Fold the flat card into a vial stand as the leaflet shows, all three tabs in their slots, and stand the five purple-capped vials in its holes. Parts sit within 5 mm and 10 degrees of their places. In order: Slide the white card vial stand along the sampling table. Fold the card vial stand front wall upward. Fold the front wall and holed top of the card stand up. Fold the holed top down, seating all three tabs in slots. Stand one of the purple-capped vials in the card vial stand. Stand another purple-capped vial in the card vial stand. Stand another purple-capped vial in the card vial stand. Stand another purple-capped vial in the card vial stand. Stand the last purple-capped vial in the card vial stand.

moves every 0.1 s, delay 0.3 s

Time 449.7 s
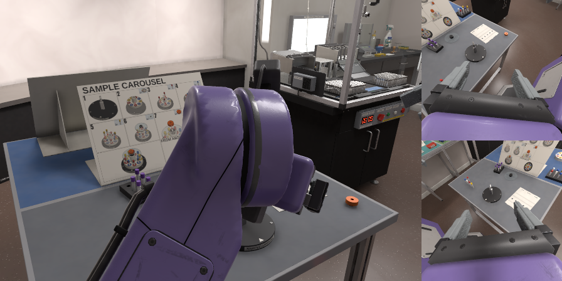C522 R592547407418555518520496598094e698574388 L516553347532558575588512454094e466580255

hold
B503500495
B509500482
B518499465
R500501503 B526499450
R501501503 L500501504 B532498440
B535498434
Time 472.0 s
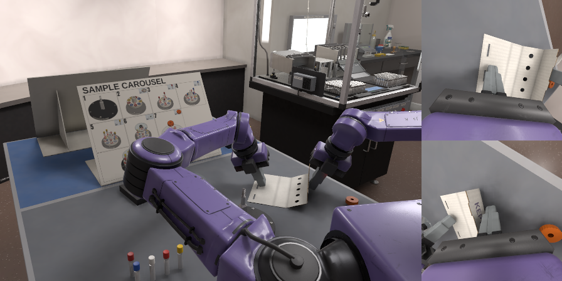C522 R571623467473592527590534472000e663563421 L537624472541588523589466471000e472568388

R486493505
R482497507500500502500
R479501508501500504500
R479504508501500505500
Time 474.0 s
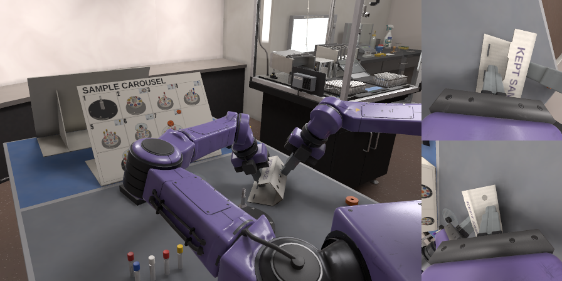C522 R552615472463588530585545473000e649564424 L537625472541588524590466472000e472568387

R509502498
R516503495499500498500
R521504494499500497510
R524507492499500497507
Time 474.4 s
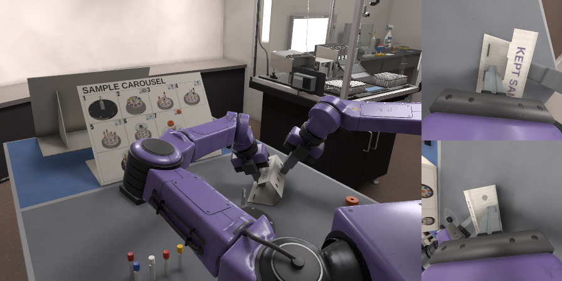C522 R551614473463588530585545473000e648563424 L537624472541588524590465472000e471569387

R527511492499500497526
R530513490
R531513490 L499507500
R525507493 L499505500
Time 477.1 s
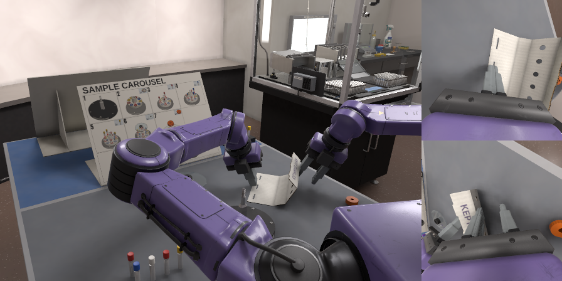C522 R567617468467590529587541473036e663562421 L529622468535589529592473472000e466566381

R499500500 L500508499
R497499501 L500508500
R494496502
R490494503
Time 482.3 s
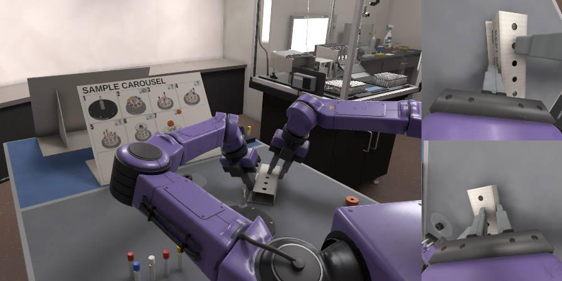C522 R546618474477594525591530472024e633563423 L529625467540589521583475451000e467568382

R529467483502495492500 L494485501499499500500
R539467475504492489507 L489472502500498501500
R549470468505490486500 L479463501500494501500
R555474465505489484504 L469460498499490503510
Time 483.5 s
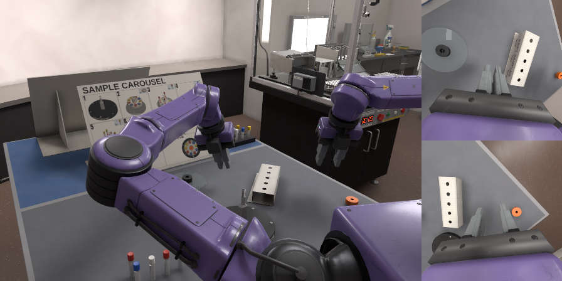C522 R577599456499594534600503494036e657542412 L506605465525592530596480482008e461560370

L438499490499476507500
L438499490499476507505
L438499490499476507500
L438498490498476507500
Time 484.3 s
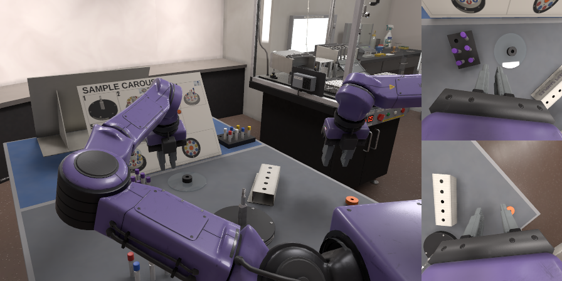C522 R579599455502594534600500496039e658541411 L467603458495594533594493533017e455561358

L480500496
L490500498
hold
L499500500500499501500
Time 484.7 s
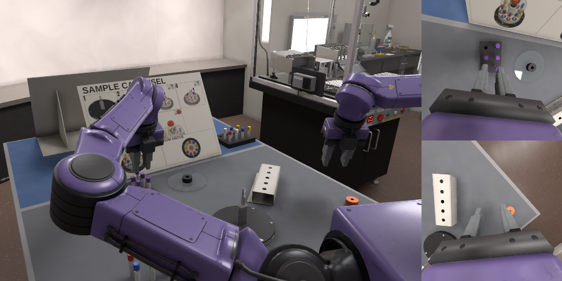C522 R579599455502594534600500496039e658541411 L451603455484594529585498552020e455561356

hold
hold
hold
hold
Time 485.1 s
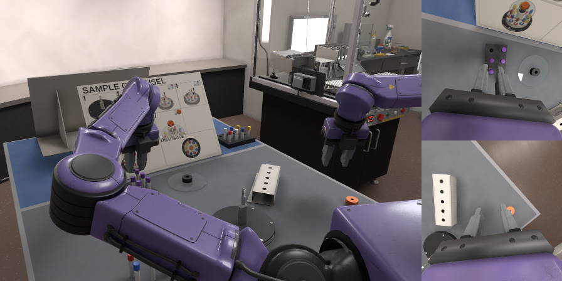C522 R579599455502594534600500496039e658541411 L449603454482594528583500555020e455561355

hold
R501500499
hold
hold
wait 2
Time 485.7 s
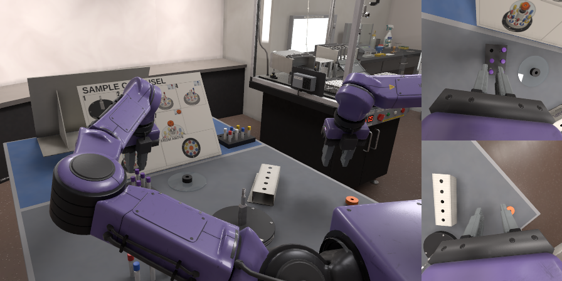C522 R579599454502594534600500496039e658541411 L449603454481594528583500556020e455561356

L498505502
L497510504
L495518507
L494523509
L494524509
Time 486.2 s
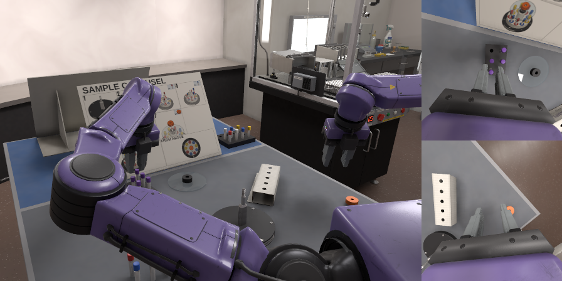C522 R580599454502594534600500496039e659541411 L448603454482594528583500556020e455561356

L495522507
L496517505
L497513504
hold
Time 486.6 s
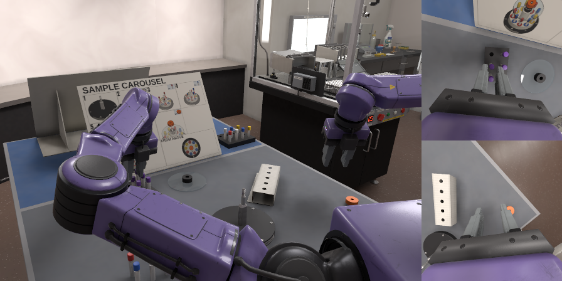C522 R580599454502594534600500496039e659541411 L447610457482594528583500555020e455562358

hold
hold
L500500500500500500497
hold
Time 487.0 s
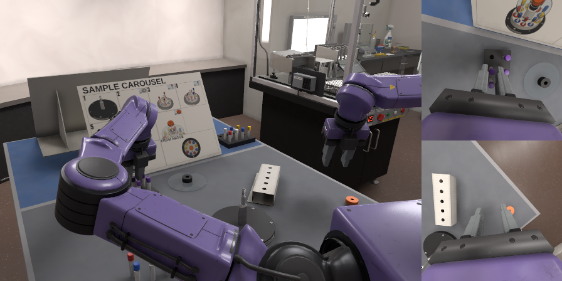C522 R580599454502594534600500496039e659541411 L446614458482594528583500556020e455564359

L500500500500500500497
hold
L500500500500500500497
hold
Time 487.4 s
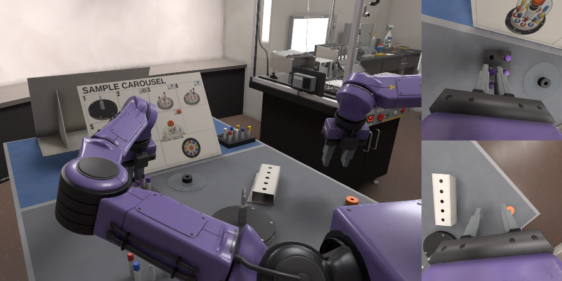C522 R580599454502594534600500496039e659541411 L445615458482594528583500556014e455564359

L500500500500500500497
hold
hold
hold
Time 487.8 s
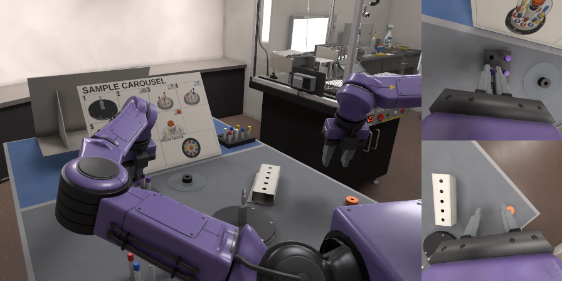C522 R580599454502594534600500496039e659541411 L445615458482594528583500556011e455564359

L500496500
L500491500
L500478500
L502466500500501500500
L508458499500502500500
L518456498500504500500
L534466497500508500500
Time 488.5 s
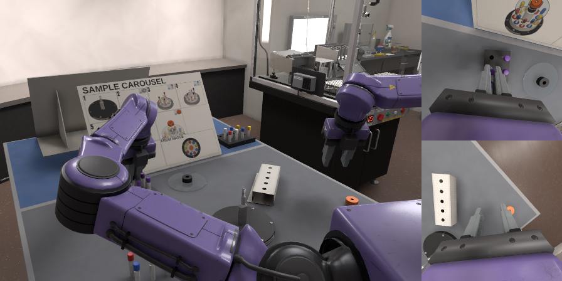C522 R580599454502594534600500496039e659541411 L445612458482594528583500555011e455563359

L550479496500512500500
L563491494500515500500
L570497493500516500500
L573499493500517500500
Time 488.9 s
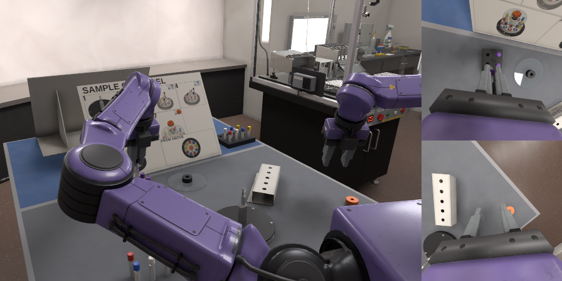C522 R580599454502594534600500496039e659541411 L452598458483594529586500551011e457558359

L574501492500517500500
L574502492499518500500
L575502492499518499500
L575502493500518499500
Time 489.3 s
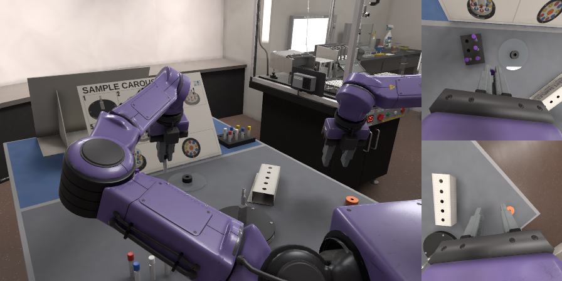C522 R580599454502594534600500496039e659541411 L471597457487594532593500537011e458556359

L575501493500517499500
L575501493500517500500
L575502492500517500500
L572503492500517499500
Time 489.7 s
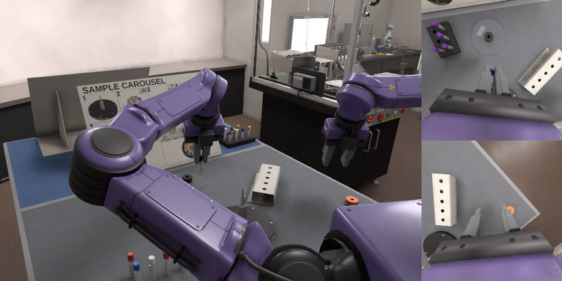C522 R580599454502594534600500496039e659541411 L494597455493594533598500519011e460553363

L567506493500516499500
L555511494500512499500
L542516496500508499500
L527517497
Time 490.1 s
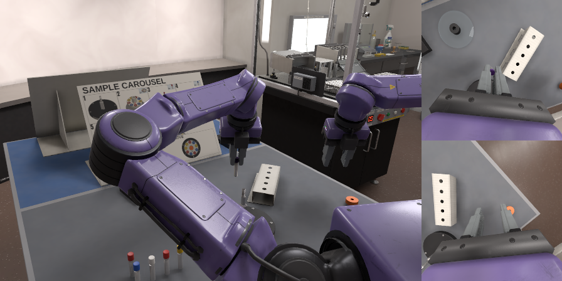C522 R580599454502594534600500496039e659541411 L518598454499594534600501500011e466550370

L516515498
L507509499500501499500
hold
L501502500
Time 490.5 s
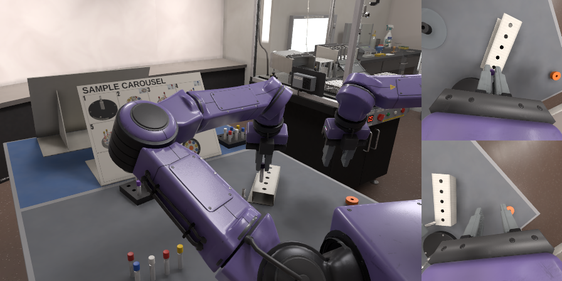C522 R580599454502594534600500496039e659541411 L533602453503594533599501489011e471549376

hold
hold
hold
hold
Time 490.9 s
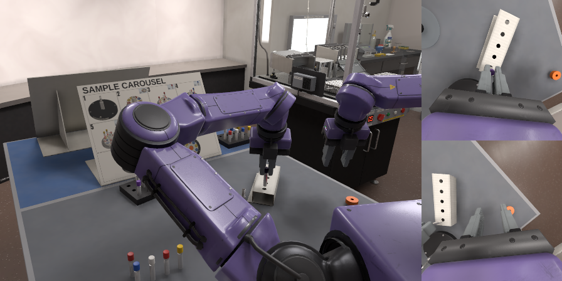C522 R580599454502594534600500496039e659541411 L535604452504594533599500489011e471549377

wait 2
L500502501
L499505501
L499509501
L499510501
L500508500
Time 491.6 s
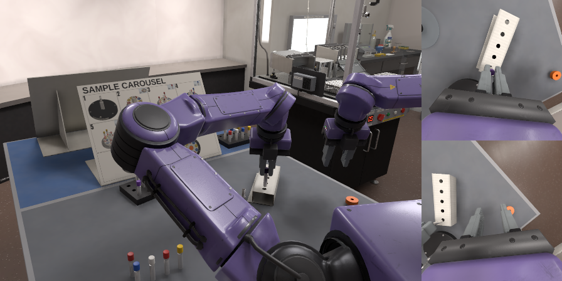C522 R580599454502594534600500496039e659541411 L535605453504594533599500489011e471550377

L500504500
hold
hold
L500509500
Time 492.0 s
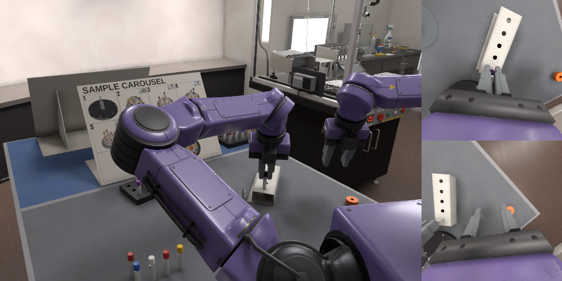C522 R580599454502594534600500496039e659541411 L534608453504594533599500489011e471551377

L500517500
L500522500
L500520500500500500508
L500514499
hold
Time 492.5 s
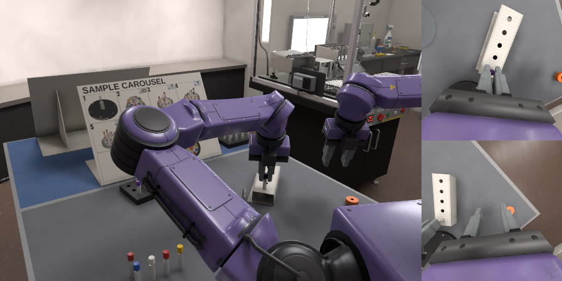C522 R580599454502594534600500496039e659541411 L535610453504594533599500488011e471551378

hold
L500501500
hold
hold
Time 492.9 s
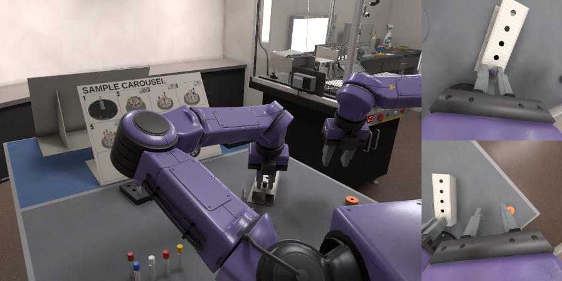C522 R580599454502594534600500496039e659541411 L535615453504594533599500488019e470553379

hold
L500495500
L500489499
L497480499
L492473498
L477472498
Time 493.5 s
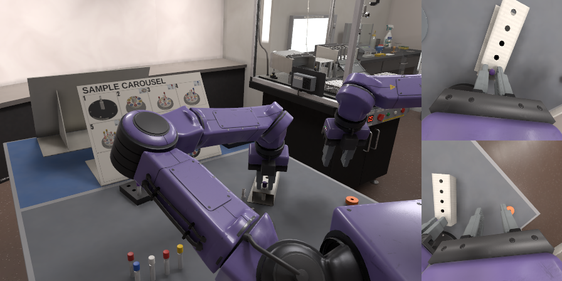C522 R580599454502594534600500496039e659541411 L534615453504594533599500488019e470553379

L461477498
L445483498500501500500
L435488498
L429491499
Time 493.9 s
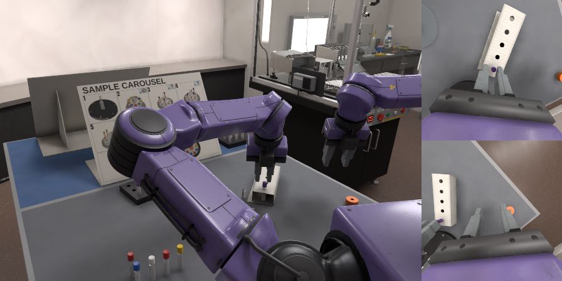C522 R580599454502594534600500496039e659541411 L532608452504594533599500489019e469551376

L427492499499501501500
L426494499
R500499500 L426496498499501501500
L425498499
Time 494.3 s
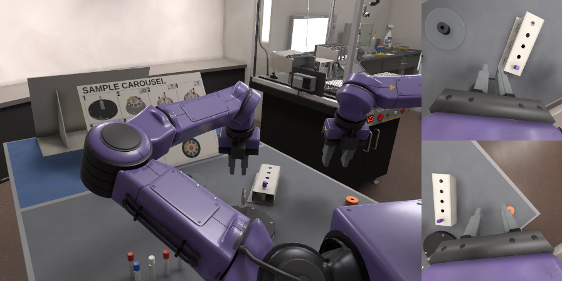C522 R580599454502594534600500496039e659541411 L513603451505594533599499488019e461554365

L425500499500502501500
L425502499
L425503499
L427503499499501500500
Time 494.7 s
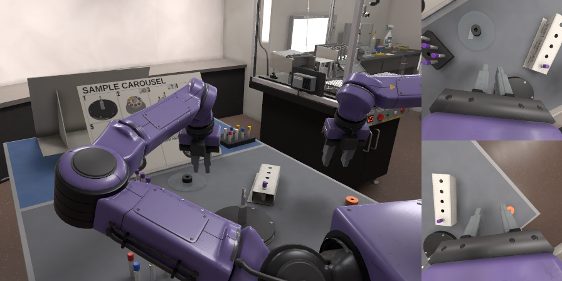C522 R580599454502594534600500496039e659541411 L490601450505594533599500486019e455560355

L431503498
L443503499
L458502499
L475501500500500501500
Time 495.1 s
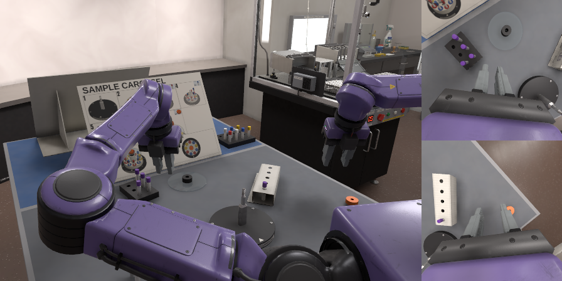C522 R580598454502594534600500496039e659541411 L466602449505594533599500485019e452564349

hold
L496500500
L499500500500500501500
hold
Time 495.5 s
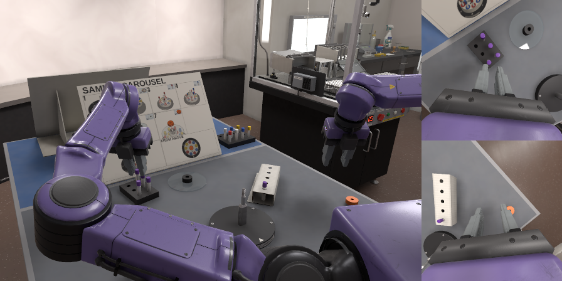C522 R579598454502594534600500496039e659541411 L451603449506595532599499484019e452566348

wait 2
L501504502
L501510503
L501518506
L501523508
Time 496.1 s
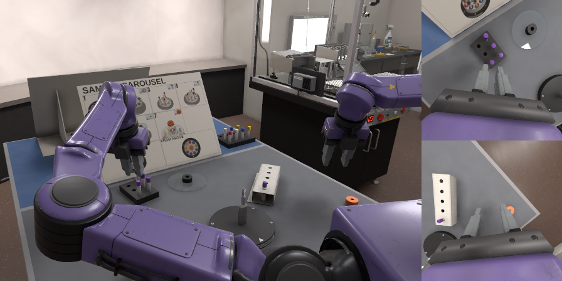C522 R580598454502594534600500496039e659541411 L450603449505595532599500484019e452566348

L501524508
L502521507
L502517505
L501512504
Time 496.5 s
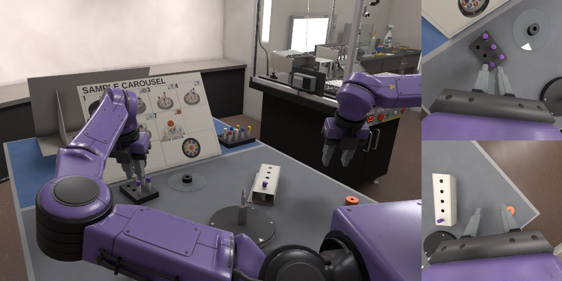C522 R579598454502594534600500496039e659541411 L450607450505595532599500484019e452566350

L500508503
hold
hold
L501500500500500500497
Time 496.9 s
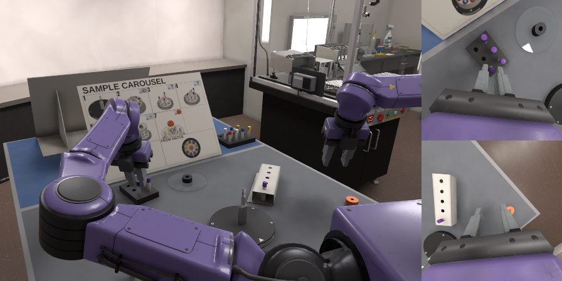C522 R580598454502594534600500496039e659541411 L451613452505595532599500484019e452567351

hold
L501500500500500500497
hold
L500500500500500500497
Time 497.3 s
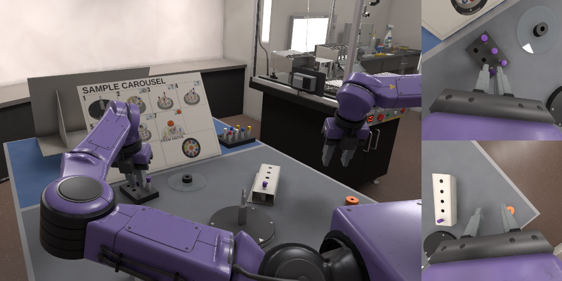C522 R580598454502594534600500496039e659541411 L450614453505595532599500484016e452568351

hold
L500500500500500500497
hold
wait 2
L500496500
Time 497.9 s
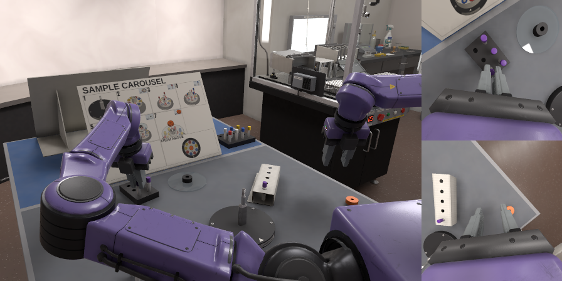C522 R580598454502594534600500496039e659541411 L451614453505595532599500484011e452568351

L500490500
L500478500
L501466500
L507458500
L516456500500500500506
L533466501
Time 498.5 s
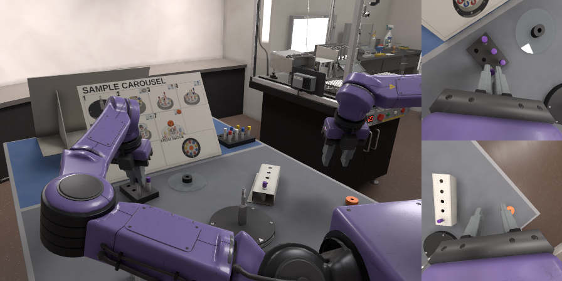C522 R579598454502594534600500496039e659541411 L450611453505595532599500484011e452567352

L549478503e505491508
L561491504500499500500
L568497504
L571500504
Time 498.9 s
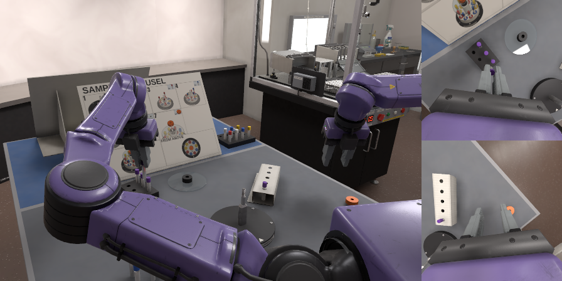C522 R579598454502594534600500496039e659541411 L457598453505595532599500484011e453562353

L573501504500499499500
L573501504
L573502504
L573501504500499500500
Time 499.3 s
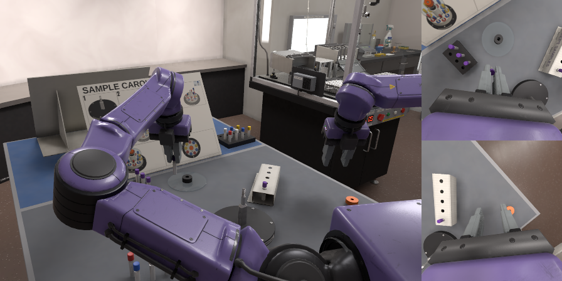C522 R579598454502594534600500496039e659541411 L478597455504595532599501485011e455559356

L573501503
L573501503
L573502503
L570503504
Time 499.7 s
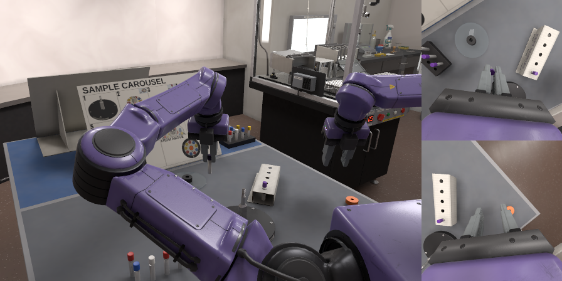C522 R579598454502594534600500496039e659541411 L501597457504595532599501486011e460555364

L565506504500499499500
L553511503
L540516502
L525516501
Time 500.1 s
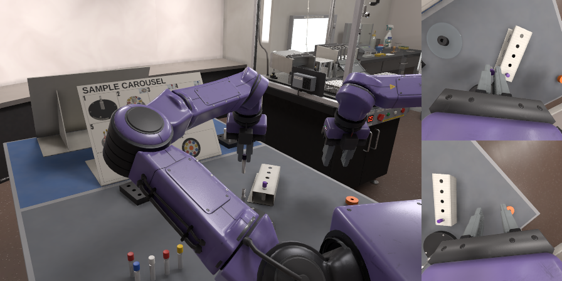C522 R580598454502594534600500496039e659541411 L523598459503595532599501487011e469550374

L514514501
hold
L503505500
L501502500
